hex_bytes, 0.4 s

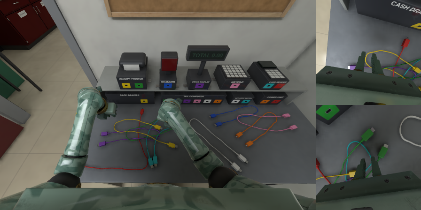R 65 594 321, 9 96 25, 94 0 -34, 17. L -247 545 343, 1 96 28, 100 -1 -1, 19. Base. Head 0 53. Camera 628, 0 80 60, 100 0 0

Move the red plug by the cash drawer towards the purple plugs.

8617FB56E800800800D7F81C80179F800800800D4A800800800800800
